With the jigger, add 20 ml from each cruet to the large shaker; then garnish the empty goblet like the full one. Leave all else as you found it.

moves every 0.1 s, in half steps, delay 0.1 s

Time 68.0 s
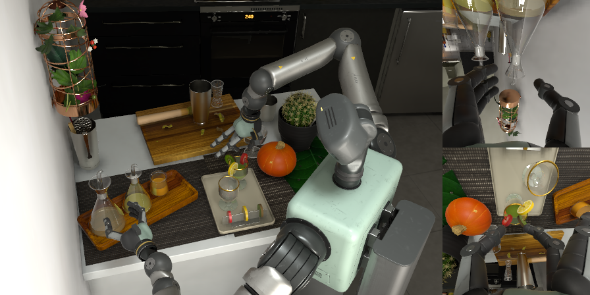C542 R523803583491599512406495466029t500473645i523603629m500520647r477602629e596711599 L426810514443504582418500443063t500541645i523460646m500461646r477461646e480795380

R537522422476506489500t500505499m500501500
R536522424478506491500i500500499m500497499r500500499
R536524424479508489500t500501500m500502500r500503498
R533522426479506489500t500502500
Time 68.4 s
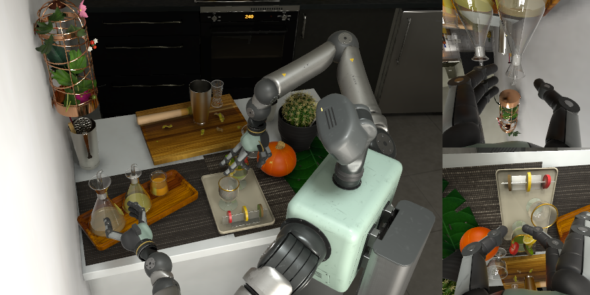C542 R530808566499600496404497471023t500476645i523599632m500517646r477599632e595714600 L427810514443504582418500443063t500541645i523460646m500461646r477461646e480795380

R528524439482504492500i500502498m500503501
R525528450485504495500
R518532467490504495500i500502498
R512536481494502497500
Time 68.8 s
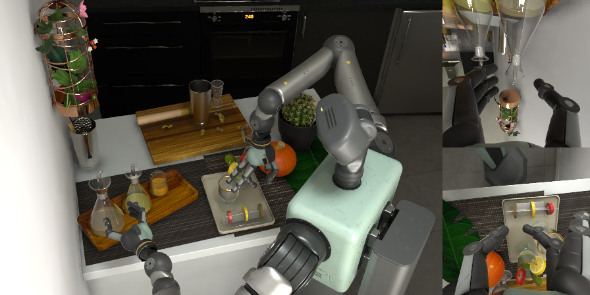C542 R536814552504598483403500475023t500478645i523597634m500519647r477602629e593719602 L426810514443504582418500443063t500541645i523460646m500461646r477461646e480795380

R506538492
R503538497
R501538499499500501500
R503534500
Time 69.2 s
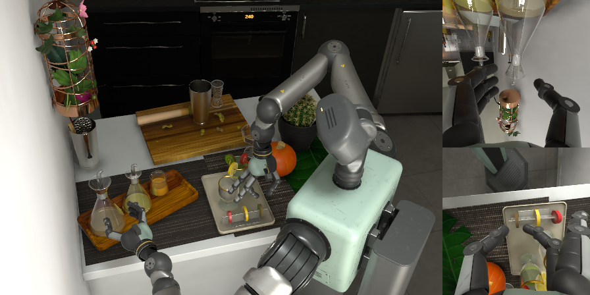C542 R537822550506598481403501476023t500478644i523596635m500519647r477603629e590724603 L426810514443504582418500443063t500541645i523460646m500461646r477461646e480795380

R504522499
R501510499
hold
hold
